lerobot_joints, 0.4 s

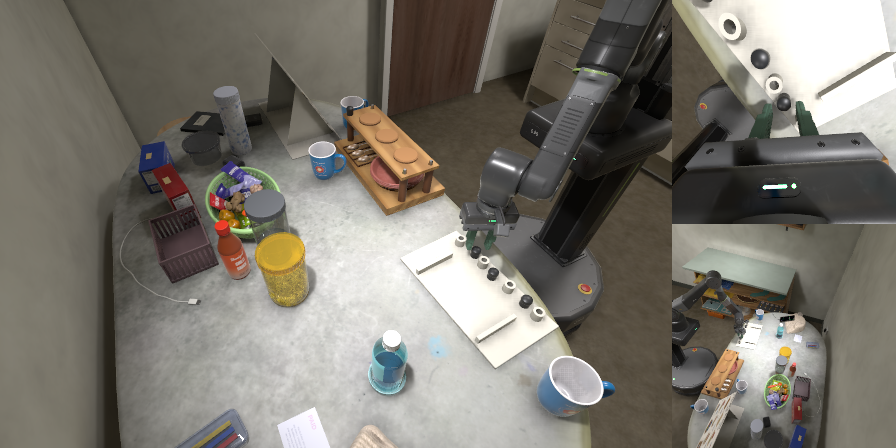R joints -26 59 88 0 33 -39, 536 156 51, -1 0 -100, 90 -43 0, 33. Torso joints 514. Base. Camera 1053 553 748, -25 -64 -73, -91 41 -5
{"j1.pos": -25.7, "j2.pos": 59.4, "j3.pos": 88.0, "j4.pos": -0.1, "j5.pos": 32.9, "j6.pos": -38.6, "grip.pos": 30, "t1.pos": 513.8, "forward.pos": 0.0, "left.pos": 0.0, "turn_left.pos": 0.0}

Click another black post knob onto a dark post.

{"j1.pos": -25.7, "j2.pos": 61.9, "j3.pos": 87.6, "j4.pos": -0.2, "j5.pos": 30.7, "j6.pos": -38.5, "grip.pos": 30, "t1.pos": 513.8, "forward.pos": 0.0, "left.pos": 0.0, "turn_left.pos": 0.0}
